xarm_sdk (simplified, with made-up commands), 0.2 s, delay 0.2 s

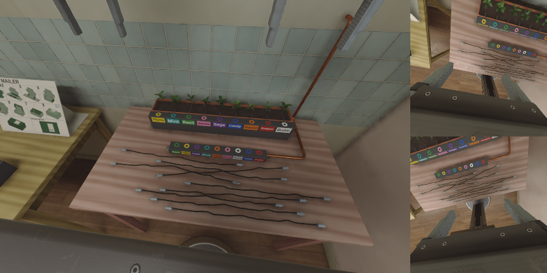R 440 -124 569, 0 0 -100, 0 -100 0, 110. L 542 328 534, 0 0 -100, 0 -100 0, 110. Base. Camera 126 11 676, 62 8 -78, 12 -99 0
right.set_servo_cartesian([440.2, -124.0, 569.1, 179.9, 0.1, 0.0])
right.set_gripper_position(850)
left.set_servo_cartesian([542.1, 328.0, 533.5, 179.8, 0.0, 0.0])
left.set_gripper_position(850)
base.move(0.0, 0.0, 0.0)

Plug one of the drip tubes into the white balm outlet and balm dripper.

right.set_servo_cartesian([439.6, -125.9, 569.0, 180.0, 0.0, 0.0])
left.set_servo_cartesian([542.7, 325.8, 534.1, 180.0, 0.0, 0.0])
base.move(0.0, 0.0, 1.1)
